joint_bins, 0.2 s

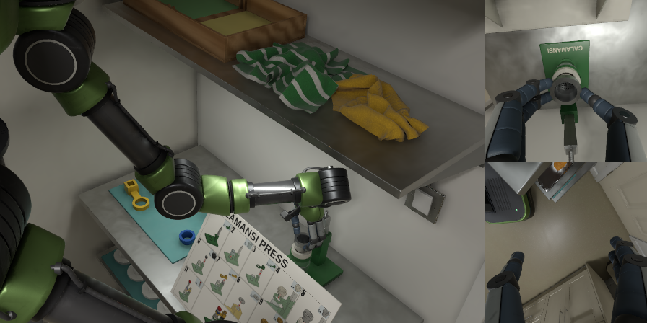R joints 0 39 37 0 -116 0, 601 -220 114, 0 0 -100, 100 0 0, 126, tips 0 -75 146, 12 74 147, -12 74 147. L joints 4 25 68 -38 -106 -75, 590 318 161, 0 0 -100, -43 90 0, 39, tips 0 29 145, 12 -28 146, -12 -27 146. Torso joints 835. Base. Camera 330 -596 1088, 8 80 -59, 100 -7 4

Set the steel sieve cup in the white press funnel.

128 128 128 128 128 128 255 128 128 128 128 128 128 128 128 128 128 129 120 129 133 132 49 128 128 128 128 128 128 128 128 128 128 128 128 128
